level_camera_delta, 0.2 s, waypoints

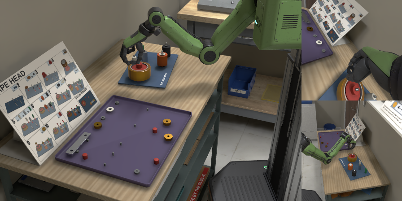R -92 795 1567, 0 100 0, -100 -1 -10, 27, tips 15 26 124, 23 66 125, 7 68 125, -10 42 56. Base. Camera 918, -1 54 84, 100 2 0

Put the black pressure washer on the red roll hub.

R516502540501515499485t501512497i500496499m500494498r500500500 B500500500
